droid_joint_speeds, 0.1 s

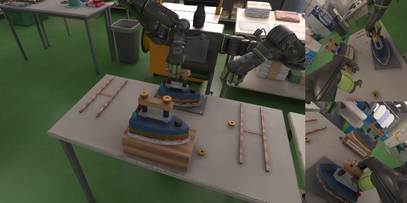R joints 143 22 -109 128 94 -70 103, 356 -23 156, 1 1 -100, 100 2 1, 7, tips 16 37 123, 23 60 123, 6 58 122, -10 43 56, -22 42 51. L joints 105 57 -71 93 118 -86 -20, 446 218 223, -4 -2 -100, -40 92 0, 29, tips 15 -25 124, 23 -68 125, 6 -69 126, -10 -40 66, -21 -39 59. Torso joints 235. Base. Camera 1165 142 667, -72 -26 -64, -34 94 0

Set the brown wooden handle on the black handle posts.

[0.00, 0.00, 0.00, 0.00, 0.00, 0.00, 0.00, 1.00, 0.009, -0.060, 0.020, 0.001, 0.029, 0.011, 0.000, 0.015, -0.009, 0.000, 0.000, 0.000, 0.000, 0.000, 0.000, 0.00, 0.00, 0.00, 0.00, 0.00, 0.00, 0.00, 0.70, 0.000, 0.000, 0.000, 0.000, 0.000, 0.000, 0.000, 0.000, 0.000, 0.000, 0.000, 0.000, 0.000, 0.000, 0.000, 0.000, 0.000, 0.000, 0.00]
